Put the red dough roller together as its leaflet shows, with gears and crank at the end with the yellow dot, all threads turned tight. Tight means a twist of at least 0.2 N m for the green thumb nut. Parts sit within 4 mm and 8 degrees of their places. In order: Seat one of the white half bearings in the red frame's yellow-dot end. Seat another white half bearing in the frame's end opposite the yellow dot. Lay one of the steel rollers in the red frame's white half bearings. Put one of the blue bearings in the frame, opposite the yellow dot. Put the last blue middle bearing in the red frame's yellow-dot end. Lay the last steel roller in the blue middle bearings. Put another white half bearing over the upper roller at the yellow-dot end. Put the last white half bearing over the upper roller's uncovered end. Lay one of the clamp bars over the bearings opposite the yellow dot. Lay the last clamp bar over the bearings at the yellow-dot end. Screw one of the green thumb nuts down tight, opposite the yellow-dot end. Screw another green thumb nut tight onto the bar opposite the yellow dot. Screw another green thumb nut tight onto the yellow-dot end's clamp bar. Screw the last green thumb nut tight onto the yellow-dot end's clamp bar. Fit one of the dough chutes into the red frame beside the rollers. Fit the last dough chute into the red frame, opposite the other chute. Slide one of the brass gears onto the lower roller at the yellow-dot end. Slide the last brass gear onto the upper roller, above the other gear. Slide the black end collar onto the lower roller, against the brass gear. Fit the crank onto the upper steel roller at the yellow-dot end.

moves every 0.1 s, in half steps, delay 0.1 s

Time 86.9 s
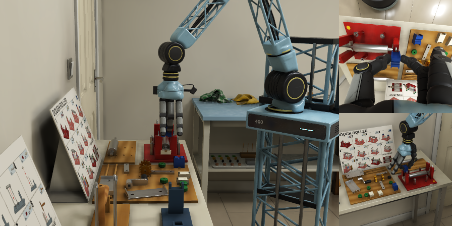C513 R499603651499600498508498400020t500478675i530603673m500521677r470603673e578455684

R502510501
R500510500
R500510500
R500510500
R500510500
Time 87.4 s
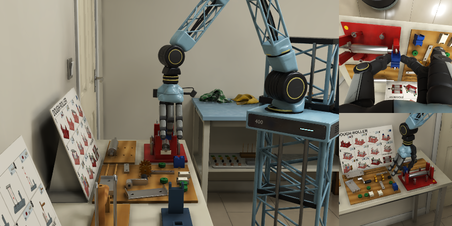C513 R499606651499600498508498400020t500478675i530603673m500521677r470603673e577456684

R500512500
R500512500
R500510500
R500510500
R500510500
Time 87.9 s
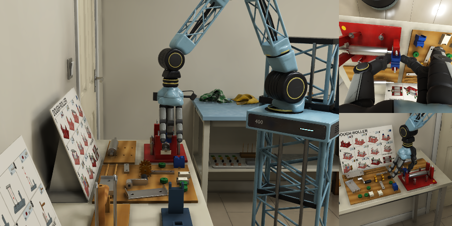C513 R499609651499600498508498400020t500478675i530603673m500521677r470603673e575457683

R500510500
R500510500
R500510500e497504491
R501512498
R501512498
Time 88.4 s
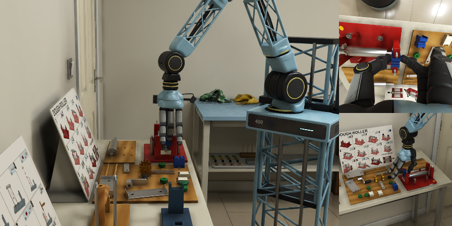C513 R499612651499600498508498400020t500478675i530603673m500521677r470603673e573458682

R500510500
R500510500
R500510500
R500510500
R500510500
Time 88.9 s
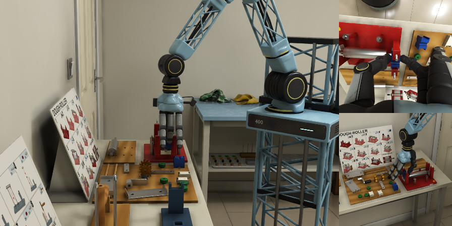C513 R499615651499600498508498400020t500478675i530603673m500521677r470603673e571459680

R500508500t500505498i500502499m500491497r500503498
Rt500501500i500501500m500499500r500501500
Rt500499500m500501500
hold
Rt500499500i500499501m500501500r500500501
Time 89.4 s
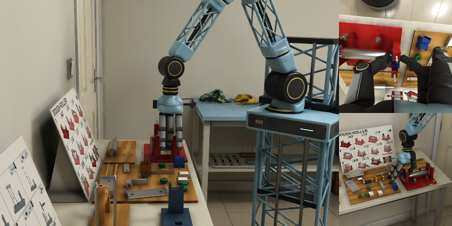C513 R499617651499600498508498400022t500477676i530603673m500523678r470603674e570459680

Rt500498500i500501499
Rt500496500i500502499m500503500r500502499
Rt500496500r500503498
Ri500506496m500502500r500507496
Ri500510493r500508495
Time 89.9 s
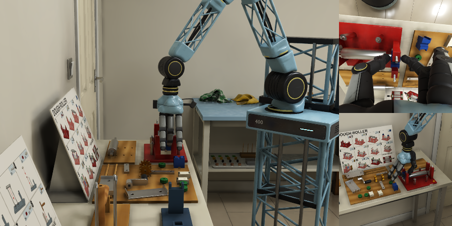C513 R499617651499600498508498400029t500473676i530606671m500526678r470605672e570460680

Ri500507495r500514490
Rt500499500i500513490r500509493
Ri500510492r500505496
Rr500505496
Ri500505495m500501500r500506495
